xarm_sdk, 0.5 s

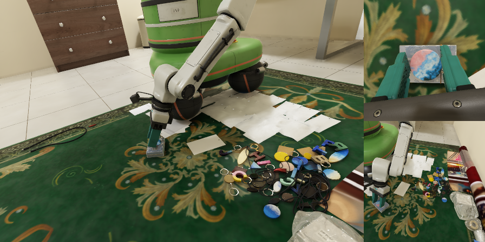R 235 -404 52, -16 -38 -91, -92 39 0, 44. Camera 819 -598 448, -76 42 -49, 54 83 -13
arm.set_servo_cartesian([235.5, -404.0, 51.7, -179.8, -24.4, -113.2])
arm.set_gripper_position(395)

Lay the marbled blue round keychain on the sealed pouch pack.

arm.set_servo_cartesian([236.3, -405.4, 44.1, -179.8, -24.5, -113.2])
arm.set_gripper_position(362)
